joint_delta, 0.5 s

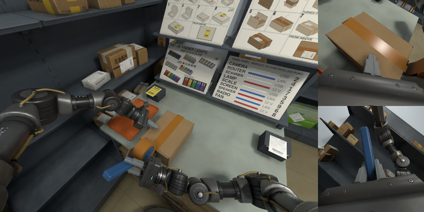R joints 28 22 -93 112 22 10 -29, 316 124 205, 22 93 30, 49 -37 79, 22. L joints 79 25 -106 83 -30 23 56, 545 21 120, -10 -74 -67, -99 14 0, 0. Torso joints 819. Base. Head 0 45. Camera 130 0 697, 71 0 -71, 0 -100 0

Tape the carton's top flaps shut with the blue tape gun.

R488516550515523528639478 L497496496496497496501501 B500500500
